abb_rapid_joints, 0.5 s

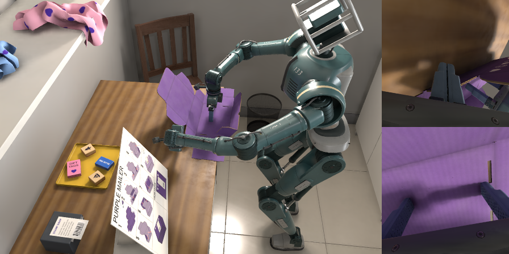R joints 68 24 -79 92 70 -92 69, 463 -71 835, 1 0 -100, -5 -100 0, 105. L joints 72 31 -82 49 126 -72 2, 591 152 855, -3 -71 -70, -4 -70 71, 0. Torso joints 365. Base. Camera 374 1310 2009, 11 -73 -68, -99 -12 -2
T_ROB_R: MoveAbsJ [68.2,23.8,-78.7,91.9,69.7,-92.4,68.5], vmax, fine, tool0;
T_ROB_R: g_MoveTo 104.8;
T_ROB_L: MoveAbsJ [72.3,30.9,-81.7,48.9,125.5,-71.9,2.5], vmax, fine, tool0;
T_ROB_L: g_MoveTo 0.0;
Set_torso [364.6];
Set_base [0.0,0.0,0.0];

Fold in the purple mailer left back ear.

T_ROB_R: MoveAbsJ [66.7,23.9,-79.5,91.2,69.4,-90.8,67.4], vmax, fine, tool0;
T_ROB_L: MoveAbsJ [72.9,40.8,-84.7,70.4,123.6,-63.1,12.8], vmax, fine, tool0;
T_ROB_L: g_MoveTo 5.0;
Set_torso [362.4];
Set_base [-0.1,0.0,0.0];
